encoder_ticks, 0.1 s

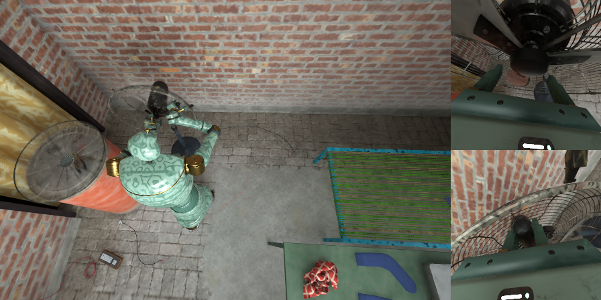R joints 73 23 -62 117 52 -114 -18, 565 -60 1183, 91 8 -41, -31 -52 -79, 26. L joints 37 22 -46 117 29 -118 -113, 540 168 1016, 80 23 -55, -5 -90 -44, 92. Torso joints 373. Base. Camera -341 -459 2359, 40 3 -91, -1 -100 -4
2877,2307,1338,3384,2640,748,1844,26,2473,2303,1521,3383,2375,708,767,92,373,0,0,2048

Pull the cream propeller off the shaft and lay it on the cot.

2877,2308,1339,3385,2640,747,1844,0,2486,2294,1549,3357,2413,726,766,92,373,0,0,2048
